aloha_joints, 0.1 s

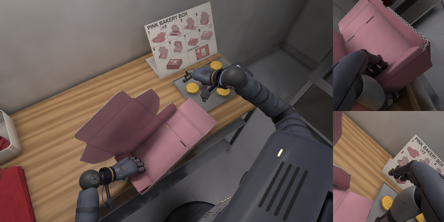R joints 39 45 -22 127 41 -94 35, 520 -230 1055, 17 2 -99, 98 13 17, 96, tips 15 -12 123, 20 104 125, 4 106 126, -13 107 121, -28 104 102. L joints 15 37 -27 103 86 -73 -65, 416 127 825, 0 -26 -97, 2 97 -26, 31, tips 15 -25 124, 21 -75 125, 4 -67 125, -13 -70 122, -27 -77 109. Torso joints 711. Base. Camera 132 154 1728, 45 -29 -84, -54 -84 0
[0.265, 0.652, -0.469, 1.797, 1.509, -1.282, -1.139, 0.32, 0.015, -0.025, 0.124, 0.021, -0.075, 0.125, 0.004, -0.067, 0.125, -0.013, -0.070, 0.122, -0.027, -0.077, 0.109, 0.679, 0.782, -0.384, 2.223, 0.719, -1.635, 0.618, 1.00, 0.015, -0.012, 0.123, 0.020, 0.104, 0.125, 0.004, 0.106, 0.126, -0.013, 0.107, 0.121, -0.028, 0.104, 0.102, 0.711, 0.000, 0.000, 0.000]

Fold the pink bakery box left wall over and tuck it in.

[0.307, 0.642, -0.524, 1.830, 1.414, -1.296, -1.044, 0.16, 0.016, -0.032, 0.122, 0.021, -0.071, 0.124, 0.004, -0.065, 0.124, -0.013, -0.068, 0.121, -0.027, -0.076, 0.109, 0.678, 0.783, -0.383, 2.221, 0.720, -1.632, 0.617, 1.00, 0.016, -0.011, 0.123, 0.021, 0.106, 0.125, 0.004, 0.105, 0.126, -0.013, 0.107, 0.121, -0.028, 0.104, 0.102, 0.711, 0.000, 0.000, 0.000]
